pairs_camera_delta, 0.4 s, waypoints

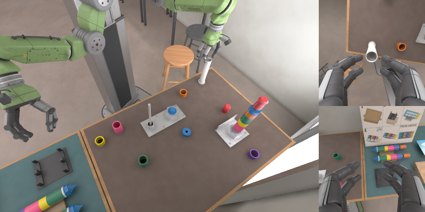R -380 79 526, 29 91 29, -89 37 -26, 53, tips 18 -35 146, 18 35 146, -18 35 146, -18 -35 147. L 243 -257 854, -1 55 83, -77 53 -36, 42, tips 18 29 146, 18 -29 147, -18 -29 147, -18 29 147. Camera 747, 1 -55 -83

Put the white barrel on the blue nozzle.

R: position x=+0 y=+0 z=+0 grip=+1 thumb thumb_x=+0 thumb_y=+0 thumb_z=+0 index index_x=+0 index_y=+1 index_z=+0 middle middle_x=+0 middle_y=+1 middle_z=+0 ring ring_x=+0 ring_y=+0 ring_z=+0 | L: position x=+0 y=+17 z=+26 grip=+1 thumb thumb_x=+0 thumb_y=+0 thumb_z=+0 index index_x=+0 index_y=+0 index_z=+0 middle middle_x=+0 middle_y=+0 middle_z=+0 ring ring_x=+0 ring_y=+0 ring_z=+0
